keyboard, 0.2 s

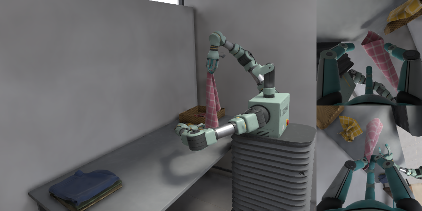R 367 185 1681, -17 98 6, -18 2 -98, 0, tips 0 -5 147, 8 5 149, 0 5 144. L 243 587 1526, 58 37 73, -78 0 62, 79, tips 0 48 147, 41 -24 146, -41 -24 146. Base. Camera 1492, -2 24 97, 100 8 0

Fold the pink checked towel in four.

R> r1 s1 q3 j1 z56
